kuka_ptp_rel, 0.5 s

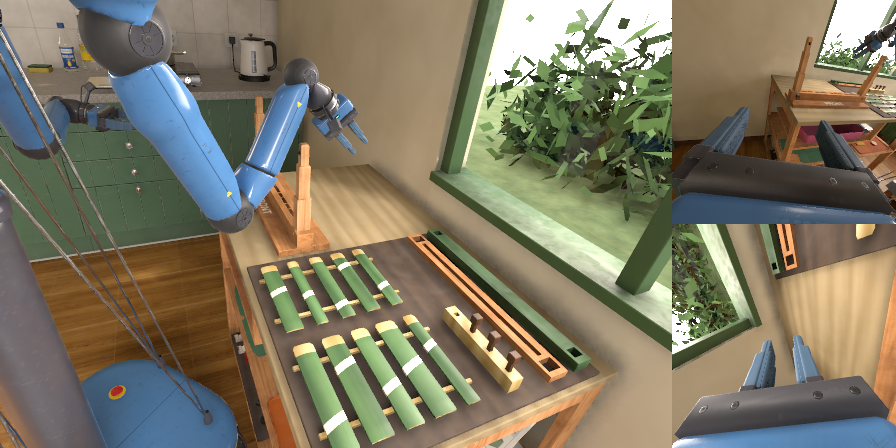R joints 12 17 129 -17 -105 -70, 547 -380 266, 56 -41 -72, -52 51 -69, 28. L joints 50 25 71 83 -107 94, 527 418 168, 54 -83 -14, -84 -55 0, 94. Torso joints 654. Base. Camera -319 -737 589, 78 35 -52, 45 -89 7

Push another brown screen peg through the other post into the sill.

R: PTP_REL {A1 19.25, A2 0.76, A3 -0.99, A4 13.46, A5 -0.83, A6 7.11}
